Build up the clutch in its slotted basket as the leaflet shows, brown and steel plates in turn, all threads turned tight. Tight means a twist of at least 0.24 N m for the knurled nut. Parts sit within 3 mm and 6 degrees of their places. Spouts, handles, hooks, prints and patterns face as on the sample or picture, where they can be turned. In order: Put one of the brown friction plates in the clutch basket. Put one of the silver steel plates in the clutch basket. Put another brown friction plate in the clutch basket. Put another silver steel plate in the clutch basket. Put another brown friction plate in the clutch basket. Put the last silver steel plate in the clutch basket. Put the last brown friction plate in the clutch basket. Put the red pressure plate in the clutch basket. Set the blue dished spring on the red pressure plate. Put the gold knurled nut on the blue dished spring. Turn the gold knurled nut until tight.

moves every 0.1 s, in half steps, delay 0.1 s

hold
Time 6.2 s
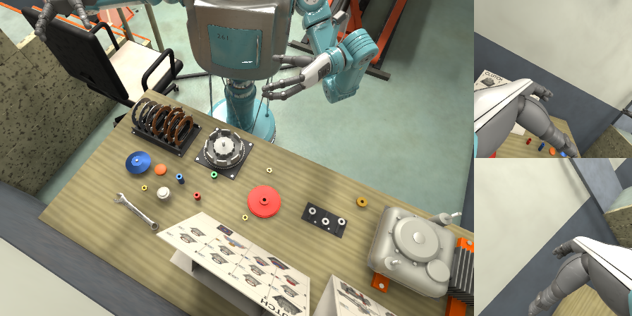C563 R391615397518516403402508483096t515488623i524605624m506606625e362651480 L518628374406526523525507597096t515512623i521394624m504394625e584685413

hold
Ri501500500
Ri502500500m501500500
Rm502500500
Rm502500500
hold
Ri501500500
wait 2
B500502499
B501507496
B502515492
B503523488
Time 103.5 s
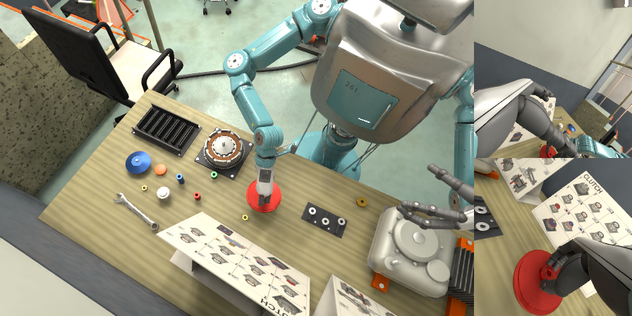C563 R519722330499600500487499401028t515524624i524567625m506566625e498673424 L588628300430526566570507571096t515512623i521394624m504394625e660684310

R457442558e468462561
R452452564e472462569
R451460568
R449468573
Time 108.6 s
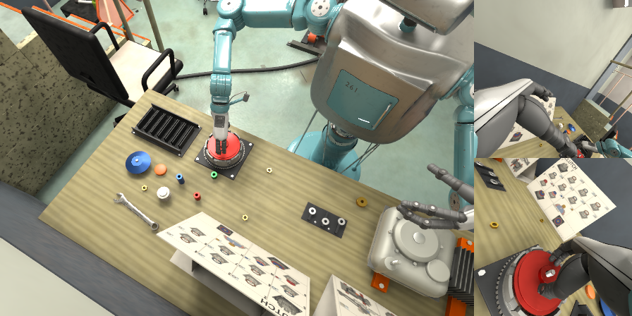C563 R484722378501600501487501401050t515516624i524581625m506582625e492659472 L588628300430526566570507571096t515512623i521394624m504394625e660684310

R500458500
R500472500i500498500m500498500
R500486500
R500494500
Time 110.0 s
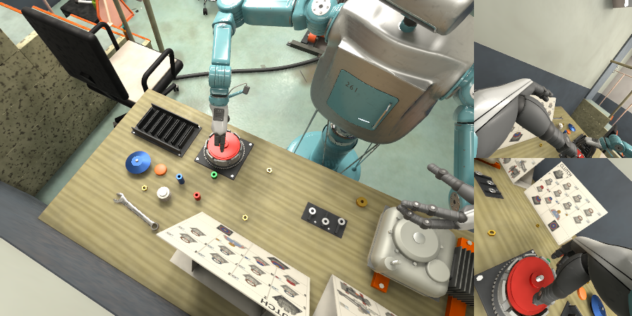C563 R484713378500600501487501401061t515497625i519598626m505548596e492656473 L588628300430526566570507571096t515512623i521394624m504394625e660684310

Rm500498493
Ri500501500m500500496
hold
Li499500500m500505500
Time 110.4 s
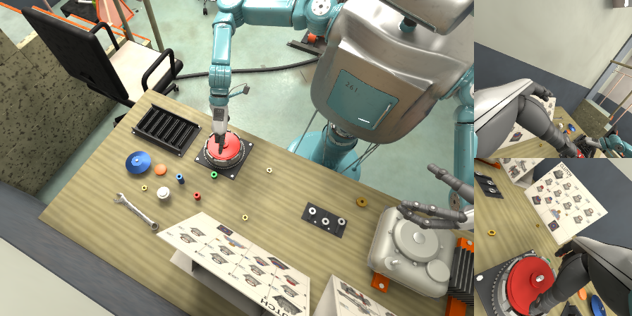C563 R484713378500600501487501401071t515488623i515606623m506543576e492656473 L588628300430526566570507571096t515512623i521394624m504394625e660684310

Li497500500m500529496
Li496500500m501553477
Li495500500m502552460
Lm502531456
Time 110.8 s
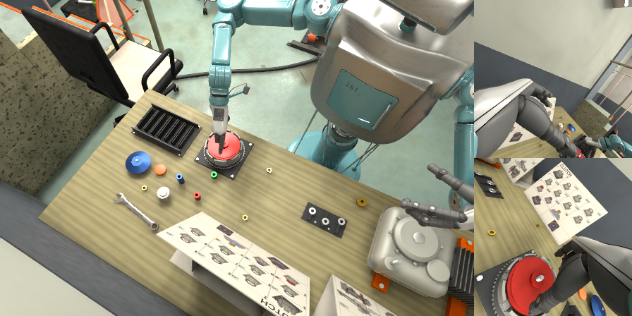C563 R484713378500600501487501401072t515488623i515606624m506544574e492656473 L588628300430526566570507571087t515512623i519395624m505426619e660684310

Lm501511472
Lm500501489
Lm500500496
hold
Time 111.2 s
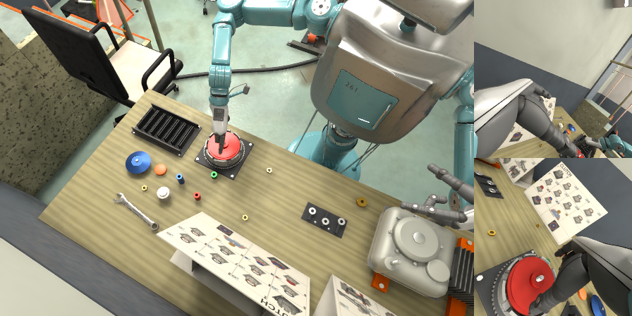C563 R484713378500600501487501401072t515488623i515606624m506544574e492656473 L588628300430526566570507571072t515512623i515395624m506456576e660684310

hold
R503494497497502497500t500504501i500499500 L497508503499500498500t500499500i500504501
R506488492495504494500t500512502i500494502 L491520505497502497500t500494502i500512502
R513480484494510490500t500517501i500489501 L484540509495504494500t500488501i500517501
R519470473490516485500t500514501i500485501 L476558512492506491500t500485501i500514501
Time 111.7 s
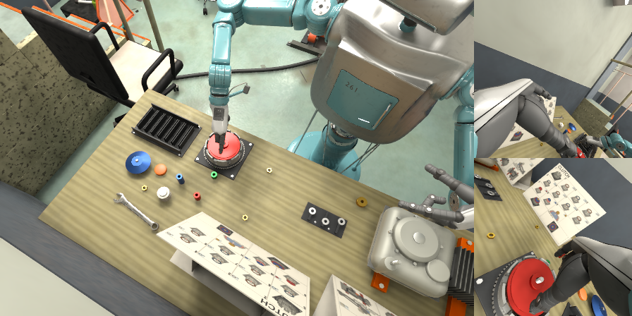C563 R484711378503600499485500401066t515493624i515604624m506544574e492656473 L588630301430527566570507571067t515510623i515400625m506456574e660685311

R525462465487520482500t500511500i500488500 L469576516491508489500i500511500
R498506504504496505500t500512500i500489500 L505498496500500500500t500490500i500512500
Rt500514500i500488500 Lt500489500i500511500
Rt500512500i500489500 L502500496t500489500i500511500
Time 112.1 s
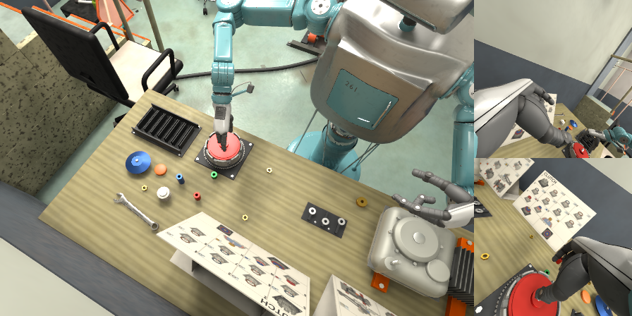C563 R487708374509599495478497402041t515510625i516587626m506544574e491656472 L586634302432530567571507570043t515495625i515418626m506456574e660686312

Rt500510500i499488500 Lt500490500i500505500
Rt500499500i500498500 Lt500491500i500506500
Rt500504499i500493499m500500499 Lt500491500
Rt500499500i500498500 Lt500496499i500509498
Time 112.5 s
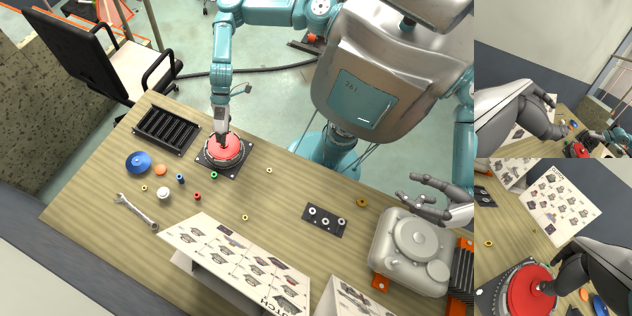C563 R486709376506600497481498402022t515522625i515574626m506543574e491656473 L586634302432530566571507570025t515482625i515428626m506456574e660686312

Rt500501500i500497500m500500501 Lt500500499i500502500
Rt501508499i501492499m500500499 Lt500499500i500501500
Rt500503500i500497500m500500501 Lt500488498i501509498m500500498
R502500496499500498500t500506499i500494499 L502500496t500498500i500499500m500501500
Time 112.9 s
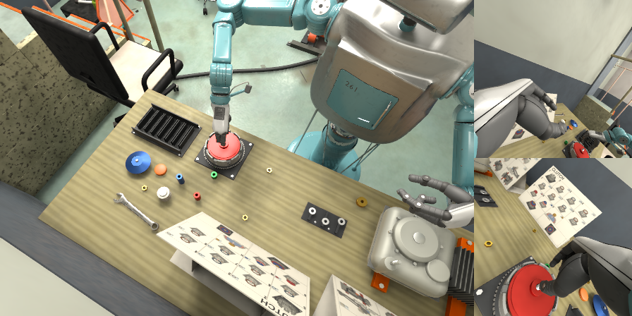C563 R486709376506600497481498402019t515523624i516570625m506543574e491656473 L586634302432530566571507570019t515478624i515432625m506456574e660686312

R503502492497502497500t499499500i499501500 L503494495499502498500t500500501m500500501
R507502486498506494500i500502500 L505486493496504495500t500504501i499494501
R514504480492512488500 L502482496492506491500
R522506473489518483500 L497482503485510486500
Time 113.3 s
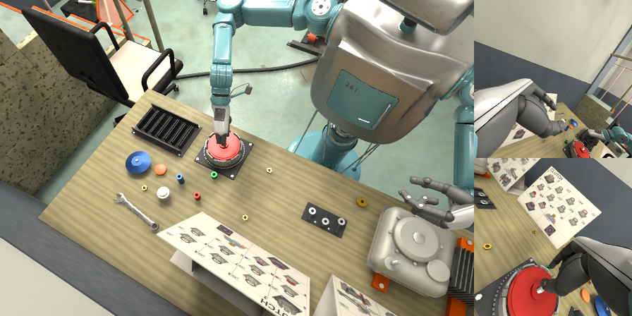C563 R487710374508600496479497402015t515526624i515568625m506543574e491657472 L587632301433532567572507569016t515475624i516432625m506456574e660684310

R530508464486522480500 L488488508483514480500
R532510460485524476500 L482496510482514479500
R532510457484526475500 L481500511482514479500
R533510459482526476500 L482498513482514479500
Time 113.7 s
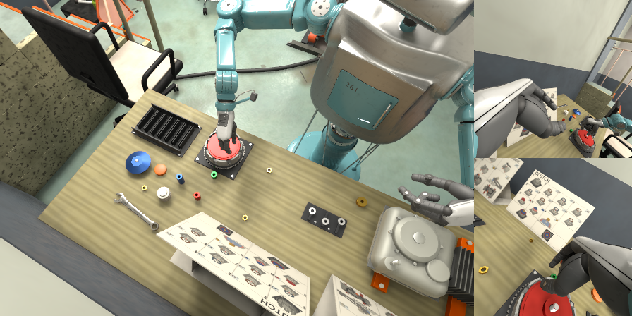C563 R493711367521597484464493407016t515525624i516569625m506543574e491660470 L585631302444547568579504561017t515476624i515431625m506456575e658674305

R535510457482526476500 L485498510486512483500
R533512459484526475500 L490500506490508488500
R533512459484526475500 L494500502495504494500
R535510457484528475500
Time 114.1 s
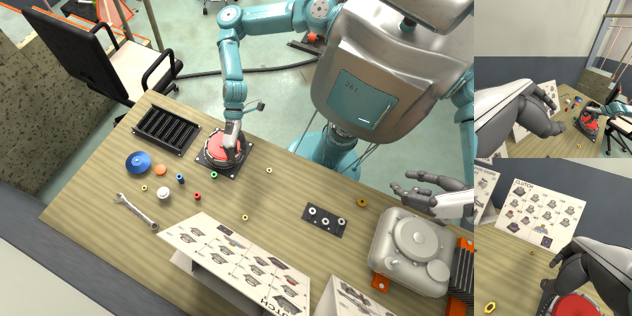C563 R500713358533589468446490417016t515525624i516569625m506543574e492667466 L582631304457561567584500554017t515476624i515431625m506456575e654666302

R536510459482528476500
R536512459482526476500
R534512460484526475500e523556475
R533512459485526476500e528558474
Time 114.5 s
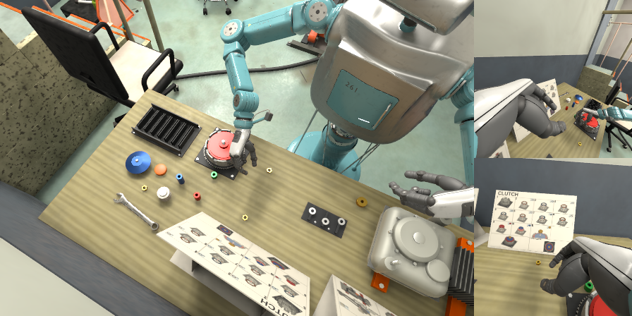C563 R508715348541577451429492430016t515525624i516569625m506543574e496677462 L582631305458562567584500554017t515476624i515431625m506456575e653666302

R531510463485524479500
R527508469487520482500
R519506479491514487500
R511504485495508491500
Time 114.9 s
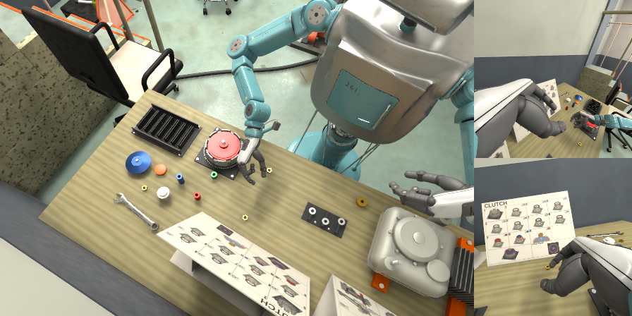C563 R515716340543564436418498443016t515525624i516569625m506543574e502689457 L582631305458562567584500554017t515476624i515431625m506456575e653666302

R505504493497504497500
hold
hold
hold
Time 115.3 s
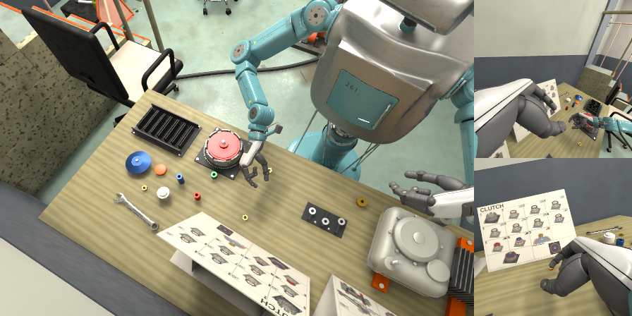C563 R516717338542561433415500447016t515525624i516569625m506543574e504692455 L582631305458562567584500554017t515476624i515431625m506456575e653666302

B501498499
B504492498
B509485496
B513477493
B517469491
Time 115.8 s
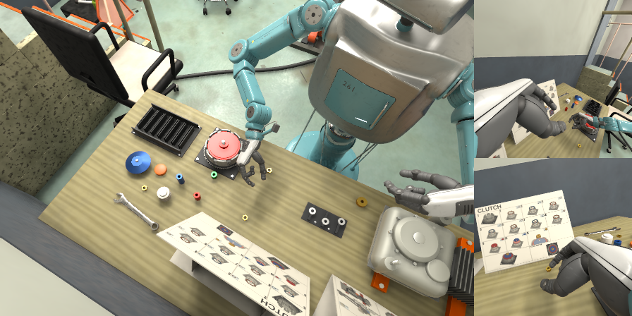C563 R512717339542561433415500447016t515525624i516569625m506543574e501692457 L578631305458562567585500553017t515476624i515431625m506456575e649666302

B521462490
B524457488
B526452487
B529448486
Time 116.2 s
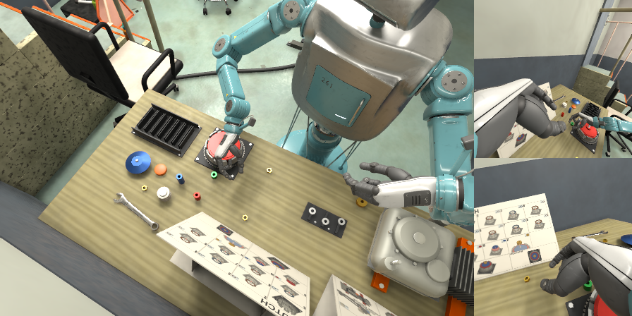C563 R491717346540561432414500450016t515525624i516569625m506543574e484692464 L556631310460562568586500550017t515476624i515431625m506456575e627666305

B531445484
B532442483
B532440483
B532440484
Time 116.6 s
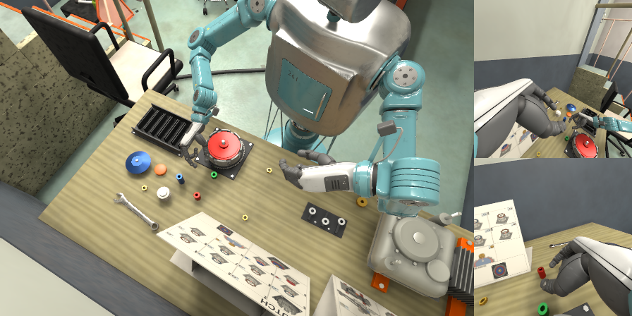C563 R460717357536561430411500454016t515525624i516569625m506543574e458692475 L523631318464562570589500546017t515476624i515431625m506456575e593666310

B532441484
B532443484
B530445484
B528448485
